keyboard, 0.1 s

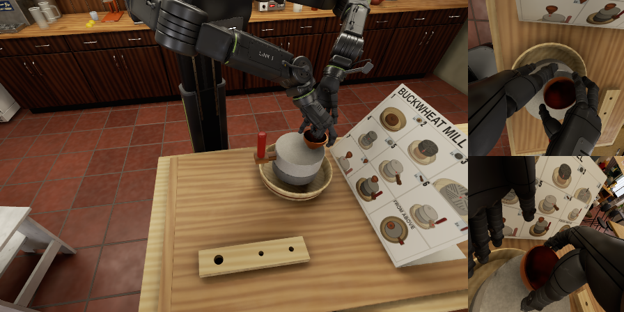R 232 458 508, -1 100 0, 80 1 -61, 78, tips 12 -6 104, 20 84 105, 5 84 105, -9 34 52, -19 33 47. L 235 406 539, -58 28 -77, -16 -96 -22, 40, tips 58 -74 73, 29 -122 79, 5 -131 83, -19 -123 80, -41 -103 70. Base. Camera 633, -2 73 69, 100 2 0

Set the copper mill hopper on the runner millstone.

R> r9 ring 0 -1 1 L> x1
